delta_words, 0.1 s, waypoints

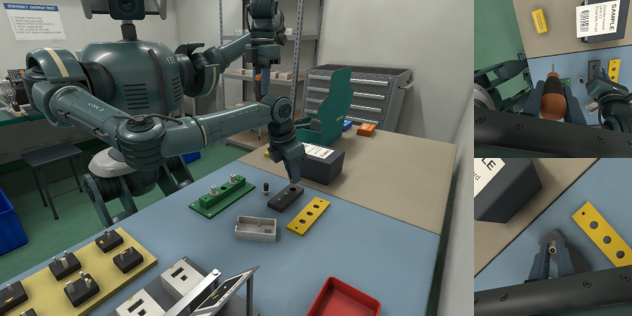R 153 354 614, 31 94 11, 34 0 -94, 12. L 68 147 766, 0 100 -1, 49 0 -87, 29. Base. Camera 413, 0 43 90, 100 1 0

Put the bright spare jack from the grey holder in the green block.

R left 15 up 30 near 1 ccw 1 close 12 L up 1 near 1 close 29 B499500500
